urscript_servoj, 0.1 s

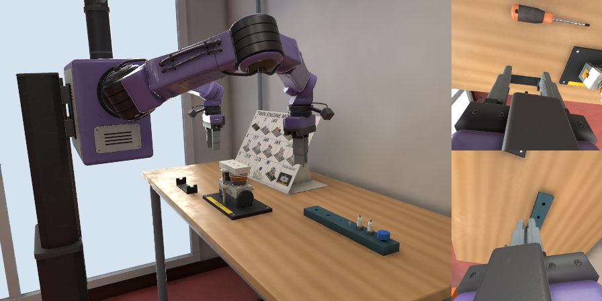R joints 118 48 55 99 -48 -88 -46, 523 -243 183, 1 -1 -100, 91 43 0, 8. L joints 115 55 57 112 -55 -88 73, 469 237 157, -1 1 -100, -7 -100 0, 52. Torso joints 795. Base. Camera -107 -1070 416, 43 88 -19, 90 -44 -4
servoj([2.0528, 0.8291, 0.9591, 1.7262, -0.8414, -1.5370, -0.7998]) # right
rq_move(234) # right
servoj([2.0014, 0.9583, 0.9988, 1.9462, -0.9599, -1.5445, 1.2801]) # left
rq_move(115) # left
set_torso([0.795])
set_base([0.000, 0.000, 0.0000])

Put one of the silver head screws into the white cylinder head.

servoj([2.0308, 0.7735, 1.0380, 1.8874, -0.8623, -1.5397, -0.9005]) # right
rq_move(255) # right
servoj([1.9581, 0.8407, 0.9409, 1.8075, -0.9826, -1.4114, 1.7250]) # left
